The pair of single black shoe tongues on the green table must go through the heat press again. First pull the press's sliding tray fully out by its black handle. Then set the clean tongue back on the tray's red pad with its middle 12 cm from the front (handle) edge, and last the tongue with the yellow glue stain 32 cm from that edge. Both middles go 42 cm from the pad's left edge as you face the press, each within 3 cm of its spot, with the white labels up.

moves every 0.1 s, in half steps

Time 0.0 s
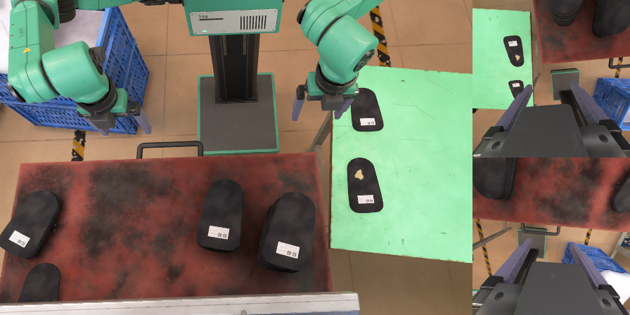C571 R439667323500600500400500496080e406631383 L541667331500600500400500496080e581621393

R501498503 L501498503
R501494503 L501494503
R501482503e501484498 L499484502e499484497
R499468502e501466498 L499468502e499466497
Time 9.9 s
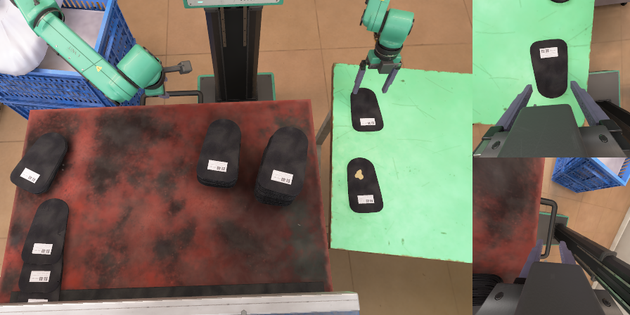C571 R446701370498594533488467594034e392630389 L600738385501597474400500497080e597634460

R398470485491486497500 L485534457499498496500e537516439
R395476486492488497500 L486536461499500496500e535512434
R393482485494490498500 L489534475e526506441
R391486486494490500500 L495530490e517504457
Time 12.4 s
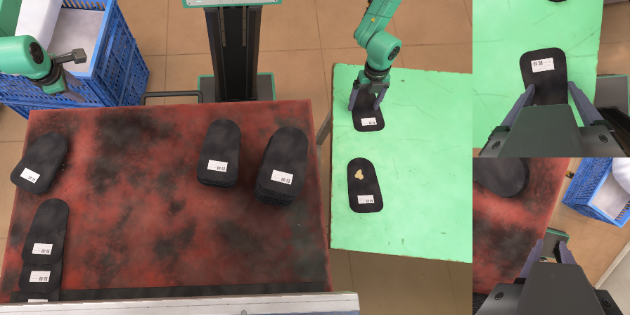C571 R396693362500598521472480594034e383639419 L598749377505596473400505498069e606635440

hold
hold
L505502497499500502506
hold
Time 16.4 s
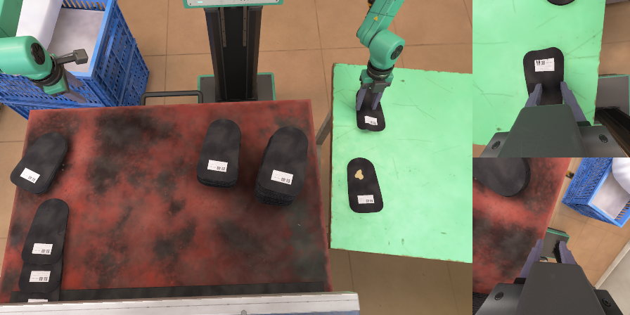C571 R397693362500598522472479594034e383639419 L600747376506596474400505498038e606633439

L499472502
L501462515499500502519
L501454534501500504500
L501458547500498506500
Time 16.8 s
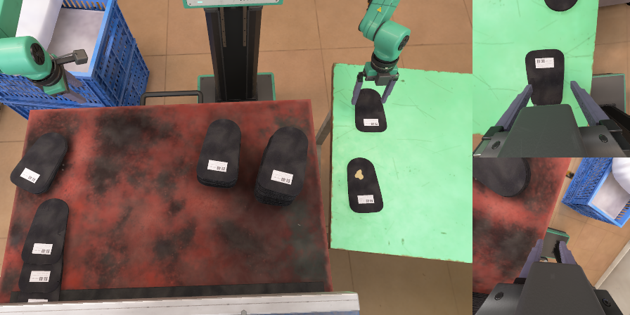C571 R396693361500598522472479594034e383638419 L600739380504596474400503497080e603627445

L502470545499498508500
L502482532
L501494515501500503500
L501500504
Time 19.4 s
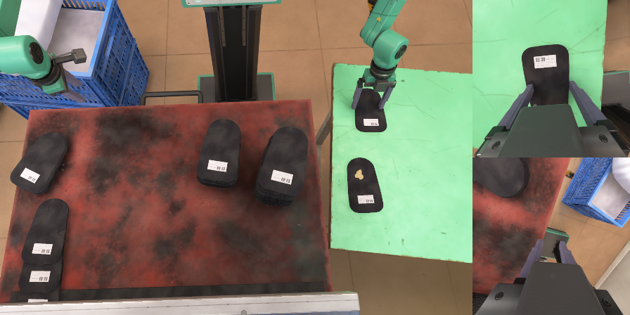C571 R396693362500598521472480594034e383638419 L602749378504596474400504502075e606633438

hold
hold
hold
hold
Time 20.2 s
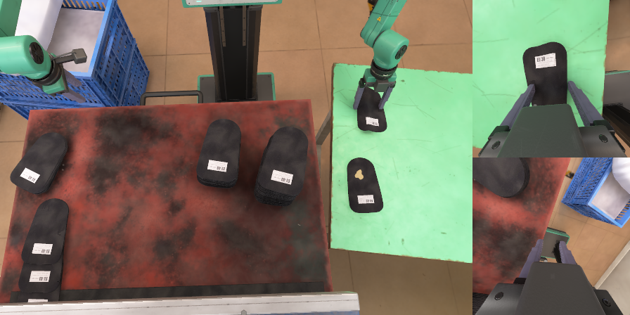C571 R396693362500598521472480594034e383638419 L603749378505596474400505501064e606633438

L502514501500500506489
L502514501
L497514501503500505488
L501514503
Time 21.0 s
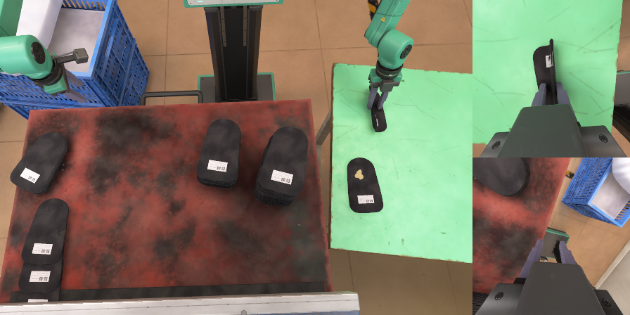C571 R396693362500598521472479594034e383638419 L607749378506596473400507502012e606632439

L491512501501500504488
L493510502
hold
hold
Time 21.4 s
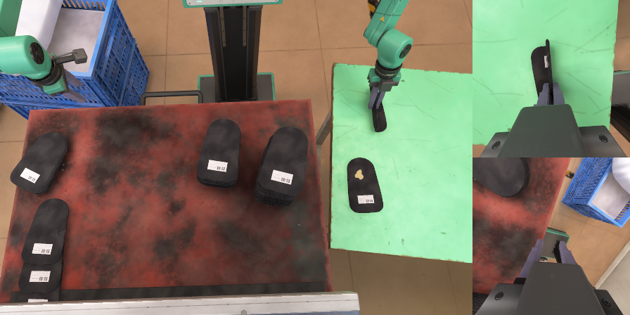C571 R396693362500598521472479594034e383638419 L606749378506596473400507502007e606632439

hold
L491488497
L487462489
L486430478
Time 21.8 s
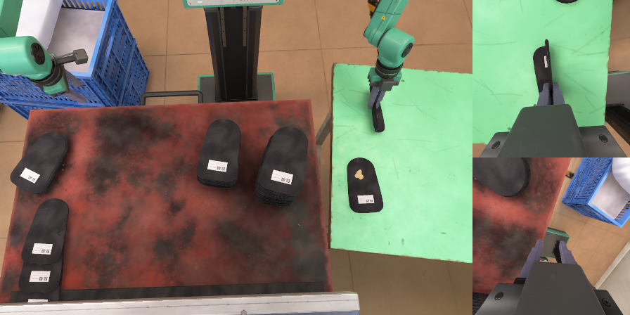C571 R397693362500598522472479594034e383639419 L605745377505596474400505501007e605630440

L480408472
L472402463501502503500
L467406455501504504500e493484515
L464410450501506504500
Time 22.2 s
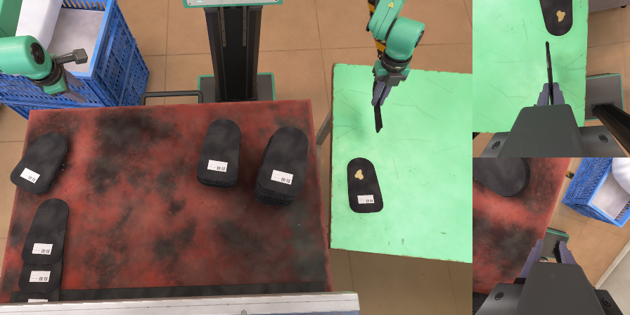C571 R396693362500598522472479594034e383638419 L599725369503596474400504503007e603623444

L463412446501506503500
L463414446501504503500
L463412446499504504500
L463412447499506504500
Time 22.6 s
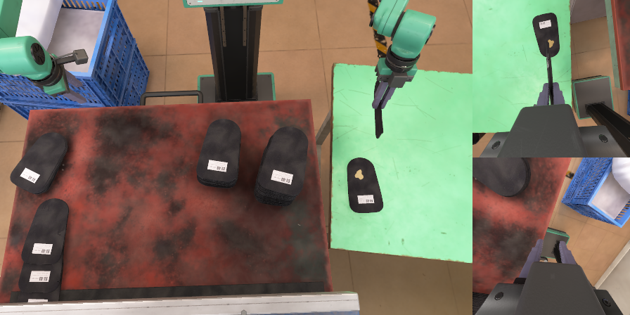C571 R396693361500598522472479594034e383638419 L591705356500597474400502506007e604625442

L461414447
L455416447501504504500
L446420448501506504500
L436428451499506502500
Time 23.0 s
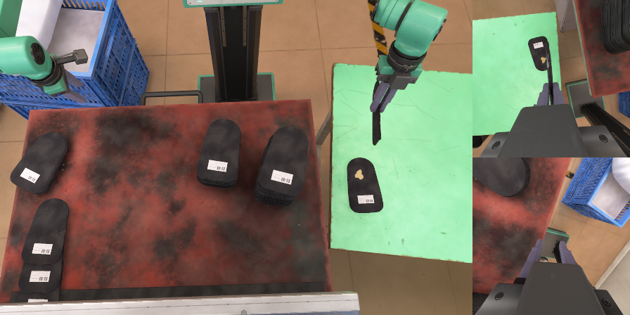C571 R396693362500598522472479594034e383638419 L581686344497597475401499511007e607630430

L427436454499506502500
L417446457499506502500
L410454461500506500500
L404462466498506499500e476514401
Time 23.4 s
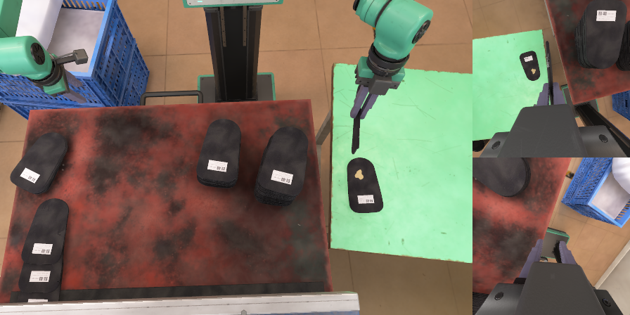C571 R396693362500598521472479594034e383638419 L563674334495597475401499515007e606636409

L398470470498506499500
L396476478499506502500
L394484481499506502500
L393490485497506501500
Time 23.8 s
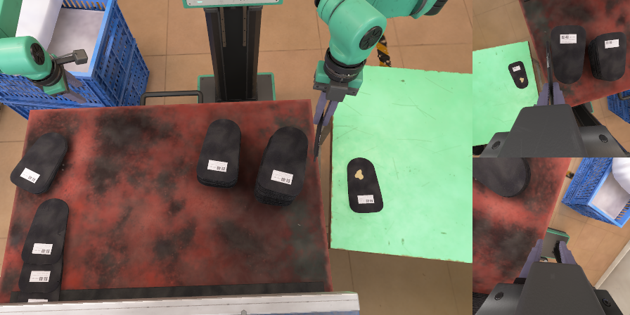C571 R396693361500598521472479594034e383638420 L540669328494597475402499519007e596638389

L391494491497508501500
L390500495499508502500
L391504499499508502500
L390504501499508502500e429492449
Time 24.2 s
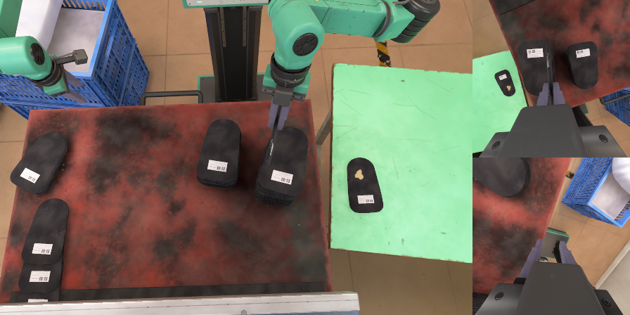C571 R396693361500598522472479594034e383638420 L516669326493597475403499525007e581638374

L392506502499508502500
L393508504498508499500
L394512507497510497500
L397518512494510492500
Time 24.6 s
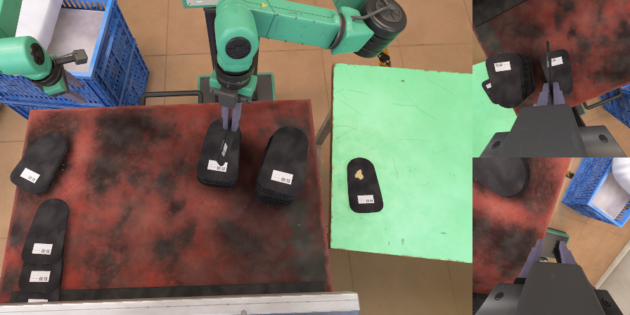C571 R396693362500598522472479594034e383638420 L491671327494597475405501531007e563636364

L400524515494512487500
L410540516492512485500
L422556514494510487500
L437570511494506492500
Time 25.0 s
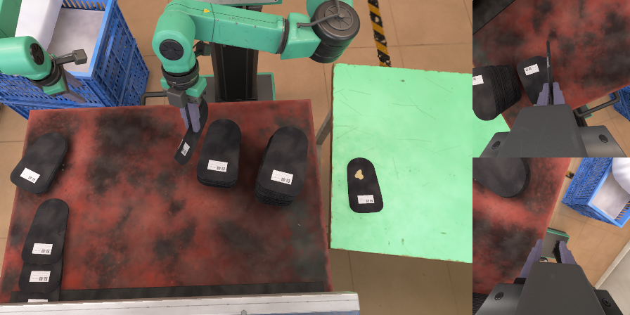C571 R396693362500598522472479594034e383638420 L471679330503596471408514537007e541636362

L449580506496502494500
L457584502497500495500e446524511
L458580505497500497500
L454564512500502506500
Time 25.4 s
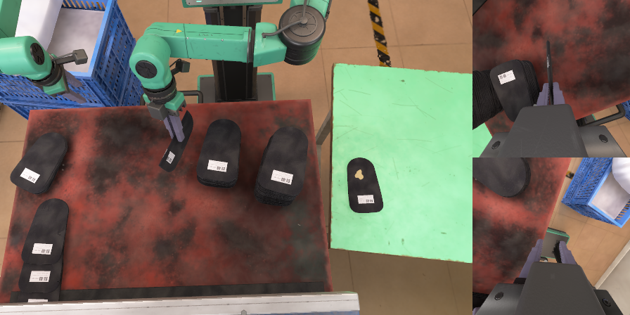C571 R396693361500598522472479594034e383638419 L460697331507595469409519537007e529641364

L451548519505502516500
L453538522508500520500
L455532521508500520500
L465532518507500517500
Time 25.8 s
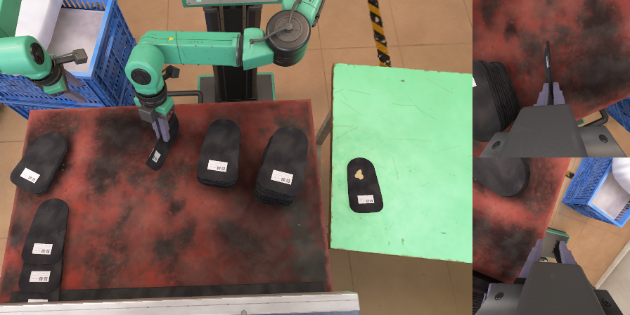C571 R396693362500598521472479594034e383638420 L448706335495596473408506539007e524647366

L477536511506500513500
L492524504506498506500
hold
L503498503499500502500
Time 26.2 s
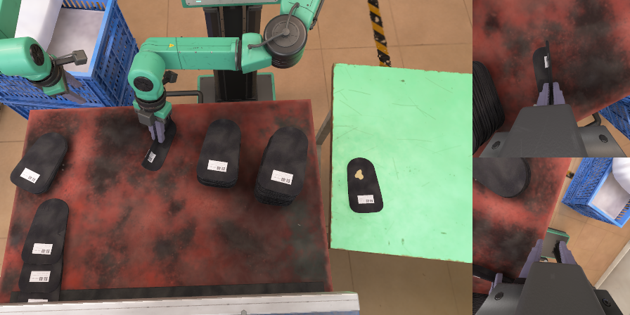C571 R396693361500598522472479594034e383638419 L445711336489597477408499538007e524650367

hold
L503498503
hold
hold
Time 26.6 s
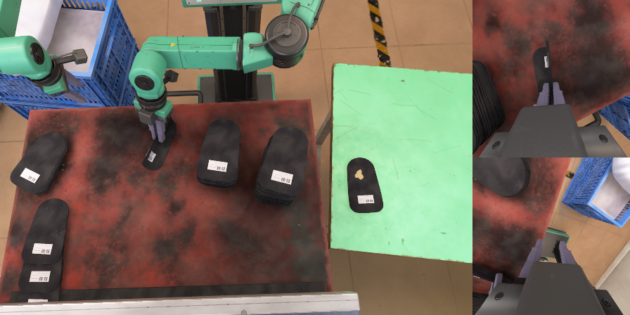C571 R396693362500598521472479594034e383638420 L445711336489596476408499539007e524650367

L504498499
hold
hold
hold
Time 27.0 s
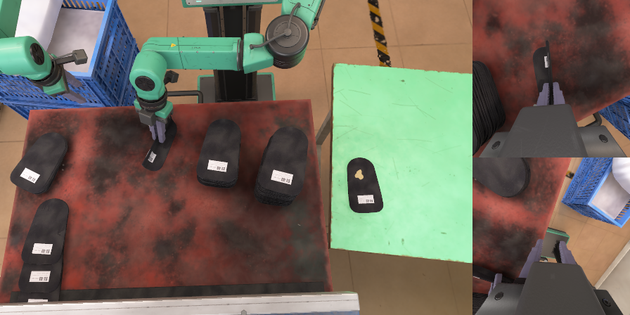C571 R396693362500598522472479594034e383638419 L445711336489596476408499539007e525650367

L502498501500500500525
hold
hold
L503498503
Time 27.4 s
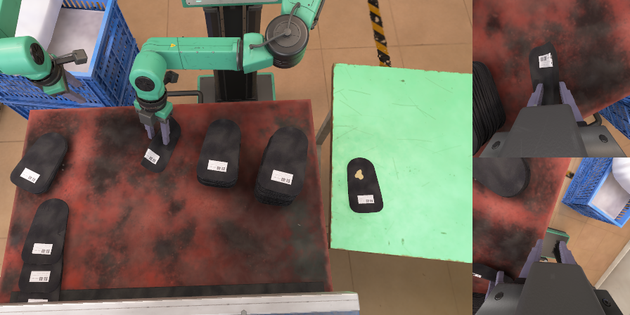C571 R396693362500598522472479594034e383638419 L445711336489596476408499539032e525650367

L498496506500500500527
L487492508
L479488512500500500521
L482488511
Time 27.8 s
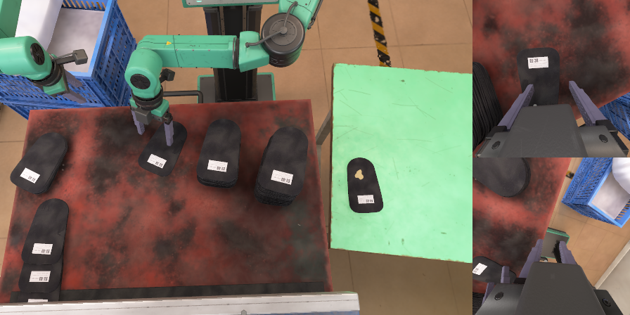C571 R396693361500598522472479594034e383638420 L442709337489597476408499539080e522650368

L491476508
L501456504
L518438498e517468487
L541426491
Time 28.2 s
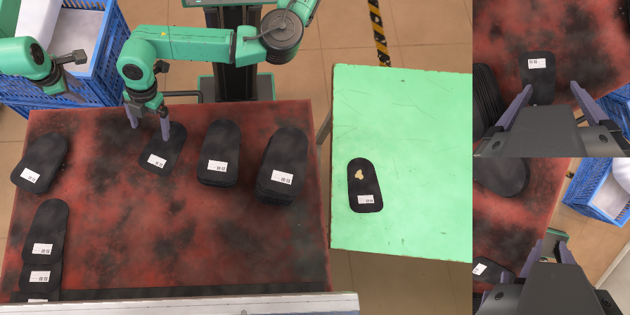C571 R396693362500598522472479594034e383638419 L442701337489596476408499538080e522645367

L566428484
L589444481497498501500
L603458478496496501500
L608466475493492502500
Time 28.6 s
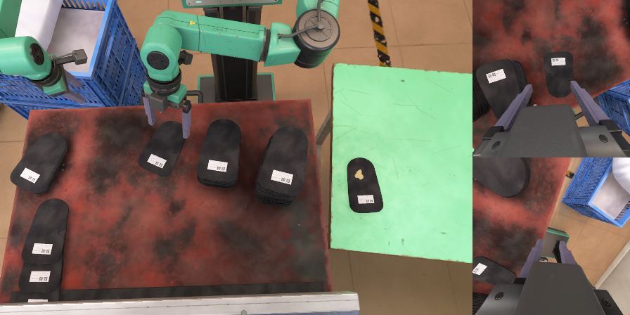C571 R396693361500598522472479594034e383638419 L459688333488596474407499537080e539642362

L608472475493492502500
L607476477496492501500
L609476478496492501500e592494516
L610478480494492500500e593494525
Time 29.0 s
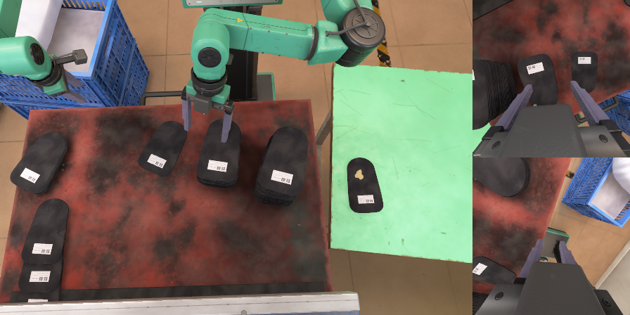C571 R396693362500598522472479594034e383638420 L482682327488594469405498532080e560642364

L611482483493492502500e588494532
L614486488493490502500
L615486490491490501500
L614490494491490501500
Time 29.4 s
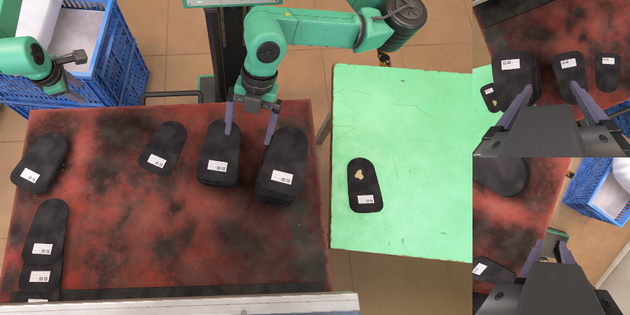C571 R396693362500598522472479594034e383638420 L507679324488592462403498526080e581642374

L613494498491488501500
L614498500489488501500
L613500502490490499500
L613502504492490499500
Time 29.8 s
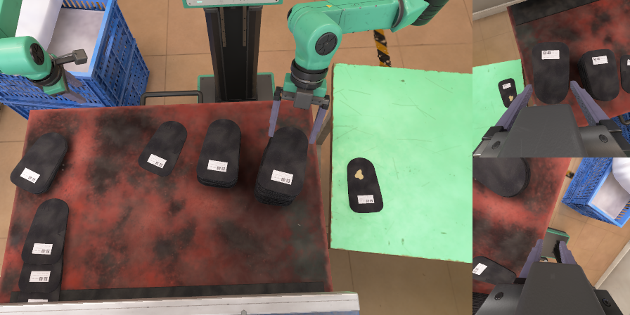C571 R396693362500598522472479594034e383638420 L531678323491588454402499518080e597642391

L612504506493492502500
L611506508494492500500
L611508510494492500500
L611512510494494500500
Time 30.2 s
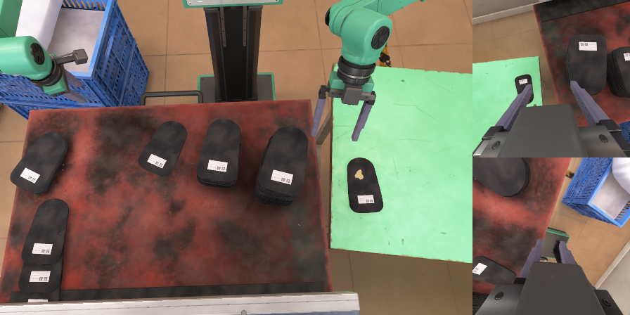C571 R396693362500598522472479594034e383638419 L556679324493586449401499512080e606637413

L607522509494494500500
L601540507494492500500
L589558505494492500500
L575576504492492499500
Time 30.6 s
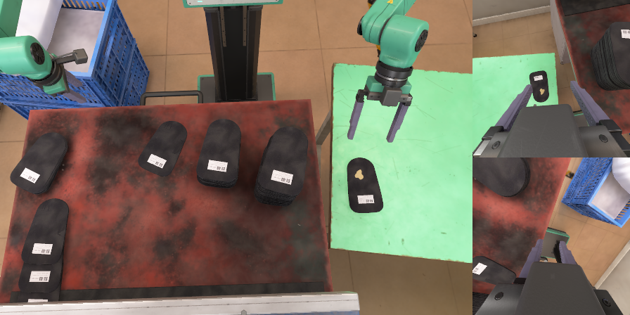C571 R396693362500598522472479594034e383638419 L578688326495583445400499507080e607632428

L559590501492492499500
L540598499494492500500
L528602499494492500500
L523606499492492499500
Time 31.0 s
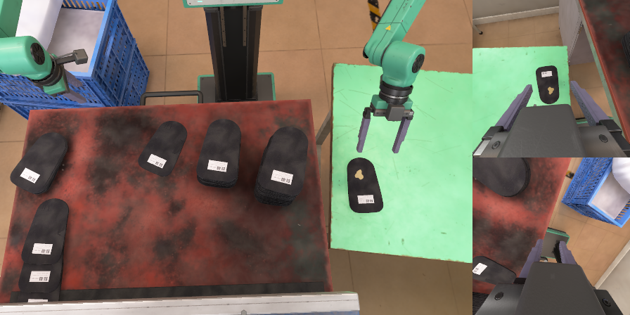C571 R396693362500598522472479594034e383638419 L588710325498580440400499502080e607633427

L520604498492494499500
L516602497493494502500
L513588498495494503500
L508564501496496501500
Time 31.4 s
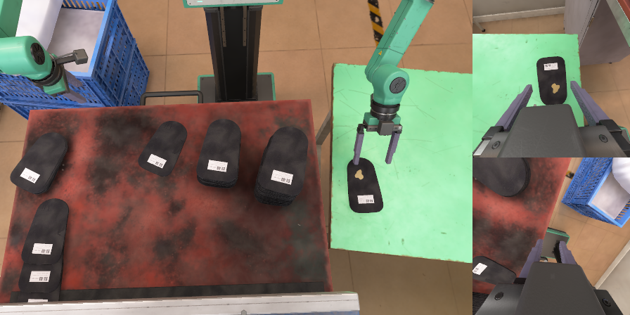C571 R396693362500598521472479594034e383638419 L592732325501577437400499497080e607642420

L504538501
hold
L500500500
L500498500
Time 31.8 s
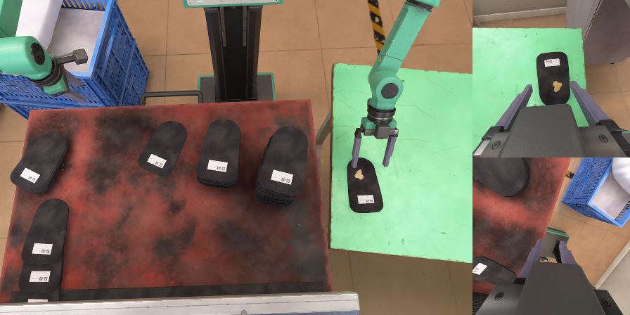C571 R396693362500598521472479594034e383638419 L593737325501577436400499497080e606644418

hold
L496506492
L491518478501500498500e494516475
L487526468499500496500e489524463
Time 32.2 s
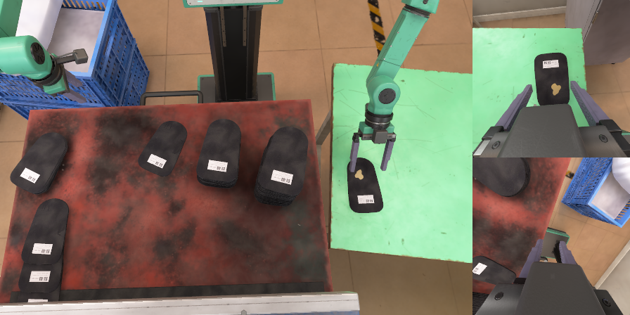C571 R396693362500598521472479594034e383638419 L592739321502577436400500497080e606647416

L487530468499500496500
L489532477
L495530490
L499526497
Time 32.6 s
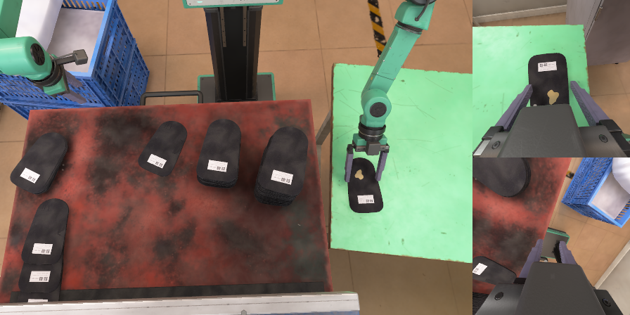C571 R396693361500598522472479594034e383638419 L590747317503577436400501497080e603653409

L499524502
L499518502500500500497
L501514503
L503514503502500501490
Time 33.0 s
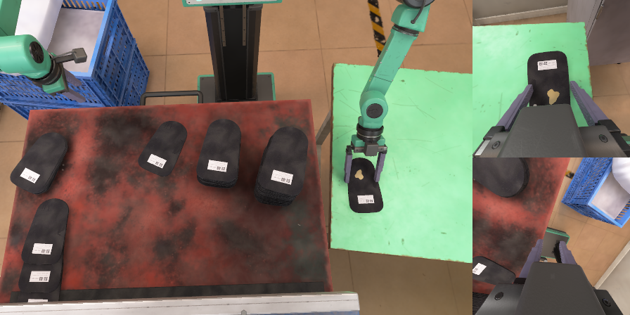C571 R396693362500598521472480594034e383638419 L590748317504576435400503497075e602655408

L505514504
hold
hold
hold
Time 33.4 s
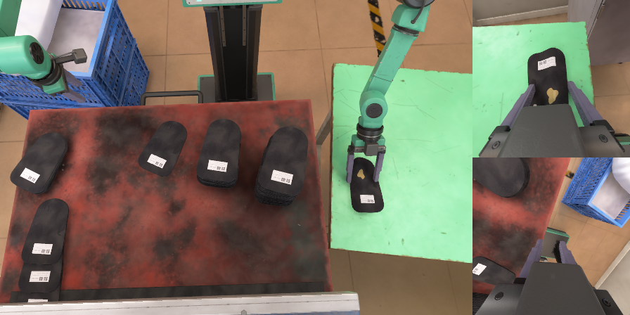C571 R396693362500598521472480594034e383638419 L590748317505576435400504497069e602655409

hold
hold
L504512501503500505496
L506512502503500505491
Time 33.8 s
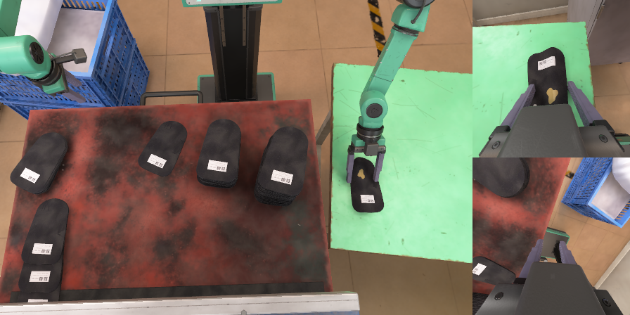C571 R396693362500598521472480594034e383638419 L591748317505576435400504496062e602655409

L508512503
L503512503503500503492
L506512502
L501512503503500503489
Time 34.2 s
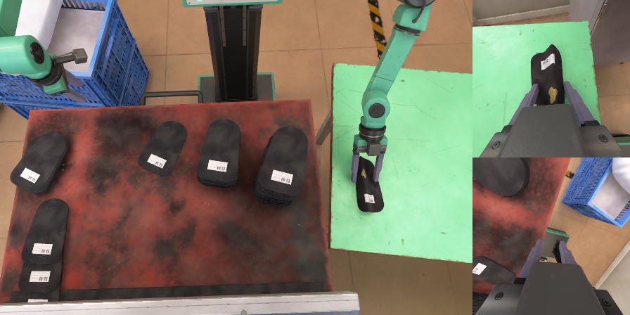C571 R396693362500598521472480594034e383638419 L593748317507576435400505496045e602655409

L503512503
L499512504503502503482
L501510503504502501500
L493510502503502503480
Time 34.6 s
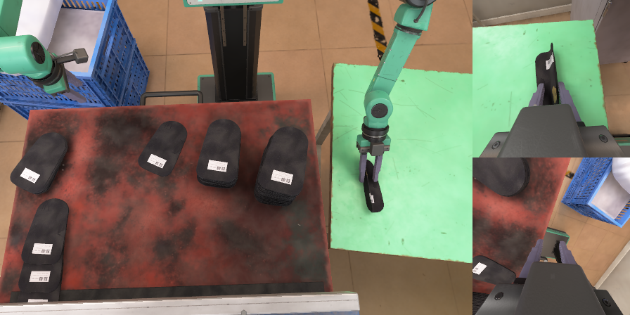C571 R396693362500598521472479594034e383638419 L596748317508576435400507495016e602655409

L493508502
L489508502503502503488
hold
hold
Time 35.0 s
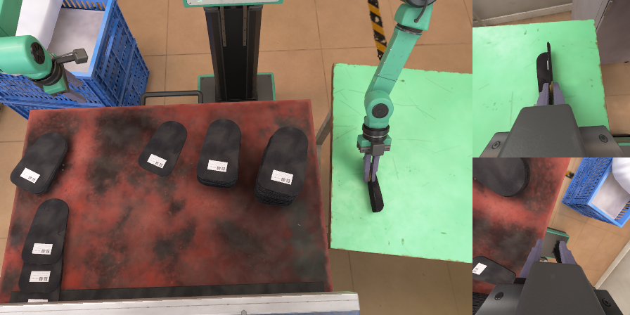C571 R396693362500598521472479594034e383638419 L595748317508576436400507495008e602654409

hold
hold
hold
L490484499501502503500
L491458497
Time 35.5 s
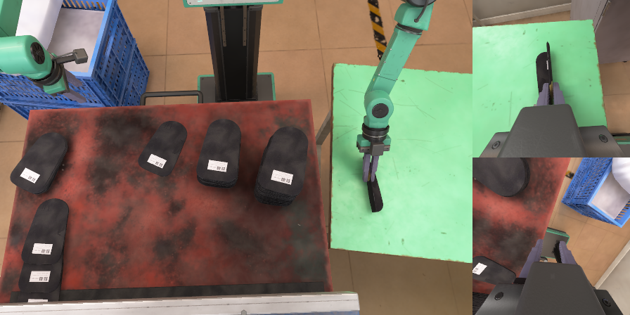C571 R396693362500598522472479594034e383638419 L594747317507576436400506496007e603653409

L497426489499502502500
L497406484
L494400475499502502500
L489402463501506503500
